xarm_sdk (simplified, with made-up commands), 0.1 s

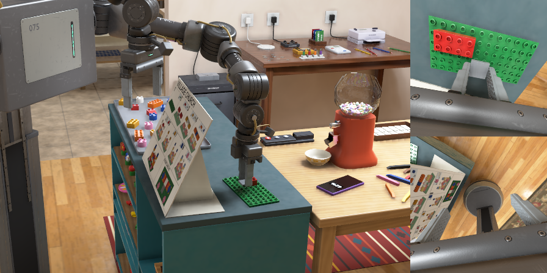R 456 -38 363, 0 0 -100, 0 -100 0, 110. L 582 291 42, 0 0 -100, 79 -61 0, 31. Base. Camera 1295 -1184 803, -47 81 -36, 86 51 2
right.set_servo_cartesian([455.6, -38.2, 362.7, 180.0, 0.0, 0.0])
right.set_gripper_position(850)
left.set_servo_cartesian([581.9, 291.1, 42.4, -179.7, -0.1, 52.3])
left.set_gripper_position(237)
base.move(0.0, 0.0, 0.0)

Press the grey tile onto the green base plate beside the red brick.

right.set_servo_cartesian([455.6, -38.0, 362.7, 180.0, 0.0, 0.0])
left.set_servo_cartesian([582.1, 291.2, 34.2, -179.7, 0.0, 52.7])
left.set_gripper_position(0)
